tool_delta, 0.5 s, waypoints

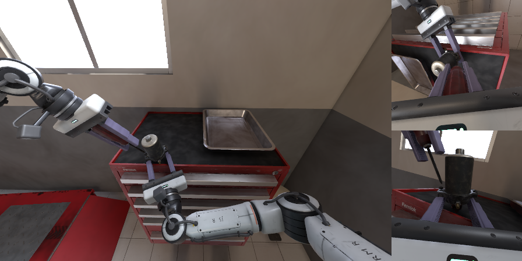R -150 358 375, -39 -16 91, 92 -9 38, 55. L -214 272 328, 45 85 28, -88 47 1, 32. Camera 389, 0 56 83, 100 0 0

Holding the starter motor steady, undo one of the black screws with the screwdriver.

R502499501500500501489 L502504508499501543470
